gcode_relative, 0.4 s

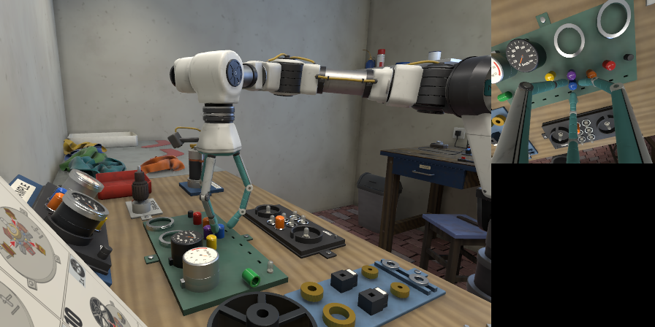R 626 -163 888, 0 0 -100, -61 -79 0, 26, tips 0 -19 200, 17 10 200, -17 10 200. Camera 746 386 1126, -30 -93 -20, -95 30 1

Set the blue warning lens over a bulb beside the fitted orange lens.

G91 G1 X-0.2 Y0.0 Z-4.8 A0.0 B0.0 C0.0 S26.3
